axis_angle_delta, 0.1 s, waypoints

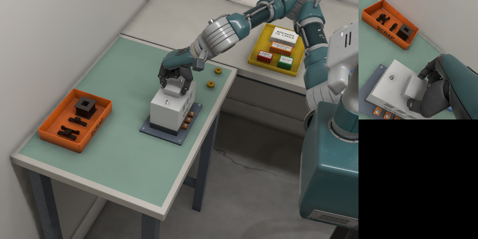R 465 -221 124, 0 1 -100, 99 -16 0, 24, tips 14 19 124, 14 72 125, 7 45 63, -10 43 56, -22 42 51. Base. Camera 294 740 977, 11 -70 -71, -97 -22 7

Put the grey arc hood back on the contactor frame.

position: 0.0 0.1 0.0; rotation: -0.88 -0.47 -0.06 0.5; gripper: 0.9; thumb: 0.1 2.1 -0.5; index: 0.3 -2.0 -0.6; middle: 0.0 0.0 0.1; ring: 0.1 -0.1 0.0; little: 0.0 0.0 0.0
base: 0.0 0.0 0.0
